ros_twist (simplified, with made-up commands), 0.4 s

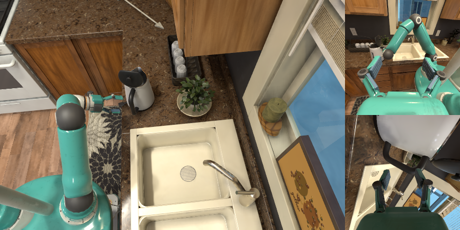R 486 -337 1070, 17 -86 -48, 48 -35 81, 63. L 390 92 1319, -16 -99 -7, -99 16 1, 96. Camera -155 -554 2009, 51 -3 -86, -10 -99 -2

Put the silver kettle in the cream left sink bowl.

right_twist: {linear: {x: 0.022, y: -0.015, z: -0.047}, angular: {x: 0.00, y: 0.59, z: -0.39}}
right_gripper: {position: 0.066}
left_twist: {linear: {x: 0.000, y: 0.000, z: 0.000}, angular: {x: 0.00, y: 0.00, z: 0.00}}
left_gripper: {position: 0.096}
